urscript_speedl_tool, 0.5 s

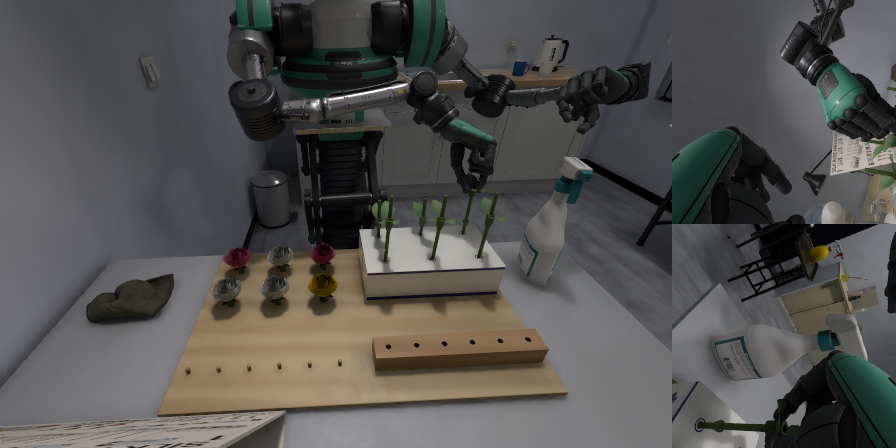R 274 291 581, 1 87 -49, 100 -4 -4, 1, tips 15 36 125, 16 60 126, 6 44 67, -10 41 60, -21 40 54. L 432 163 578, -45 45 -77, 83 53 -17, 10, tips 15 -29 124, 15 -65 125, 6 -43 74, -10 -40 66, -22 -39 59. Base. Camera 1272, -1 54 84, 100 3 0

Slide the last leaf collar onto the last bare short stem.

speedl(in_tool([0.007, 0.000, 0.014, 0.00, 0.00, 0.00]), a=5) # right
rq_move(255) # right
set_thumb([0.000, 0.000, 0.000]) # right
set_index([0.000, 0.000, 0.000]) # right
set_middle([0.000, 0.000, 0.000]) # right
set_ring([0.000, 0.000, 0.000]) # right
set_little([0.000, 0.000, 0.000]) # right
speedl(in_tool([0.000, 0.000, 0.000, 0.00, 0.00, 0.00]), a=5) # left
rq_move(229) # left
set_thumb([0.000, 0.000, 0.000]) # left
set_index([0.000, 0.000, 0.000]) # left
set_middle([0.000, 0.000, 0.000]) # left
set_ring([0.000, 0.000, 0.000]) # left
set_little([0.000, 0.000, 0.000]) # left
set_base([0.000, 0.000, 0.000])
